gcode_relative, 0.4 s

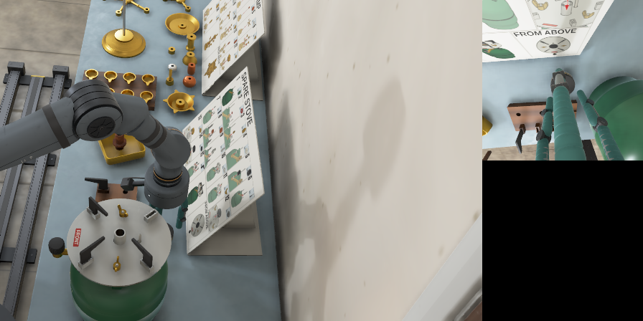R 594 117 62, 0 0 -100, 67 -74 0, 65. Camera 568 -783 1391, 13 64 -76, 99 -3 15

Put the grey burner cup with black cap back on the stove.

G91 G1 X0.1 Y-0.7 Z-19.2 A0.0 B0.0 C0.0 S66.1
